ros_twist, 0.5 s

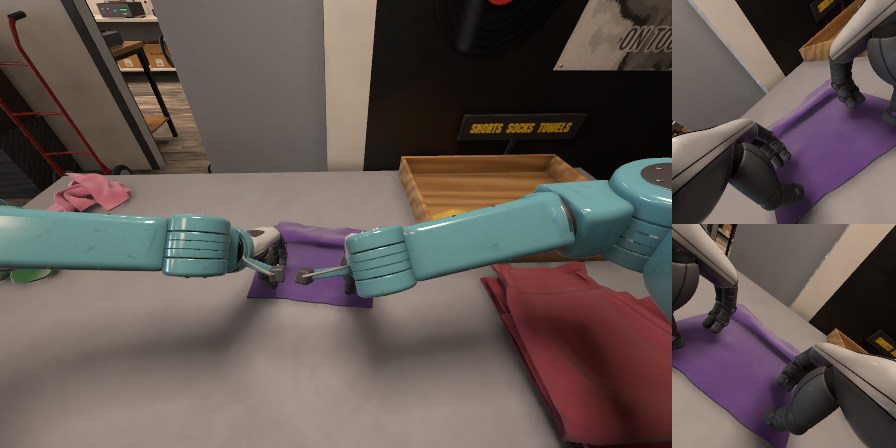R 486 -26 863, 4 10 -99, 99 -11 3, 36, tips 15 22 124, 21 72 125, 4 73 125. L 500 116 863, 2 -10 -99, -99 10 -3, 36, tips 15 -22 124, 21 -72 125, 4 -73 125. Base. Head 0 43. Camera 187 0 1280, 73 0 -68, 0 -100 0

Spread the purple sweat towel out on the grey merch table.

right_twist: {linear: {x: 0.004, y: 0.003, z: -0.030}, angular: {x: -0.03, y: 0.05, z: 0.00}}
right_gripper: {position: 0.036}
right_thumb: {thumb_x: 0.000, thumb_y: 0.000, thumb_z: 0.000}
right_index: {index_x: 0.000, index_y: 0.000, index_z: 0.000}
right_middle: {middle_x: 0.000, middle_y: 0.000, middle_z: 0.000}
left_twist: {linear: {x: 0.008, y: 0.002, z: -0.031}, angular: {x: 0.03, y: 0.05, z: 0.00}}
left_gripper: {position: 0.036}
left_thumb: {thumb_x: 0.000, thumb_y: 0.000, thumb_z: 0.000}
left_index: {index_x: 0.000, index_y: 0.000, index_z: 0.000}
left_middle: {middle_x: 0.000, middle_y: 0.000, middle_z: 0.000}
cmd_vel: {linear: {x: 0.000, y: 0.000}, angular: {z: 0.000}}
head: {pan: 0.00, tilt: 0.00}
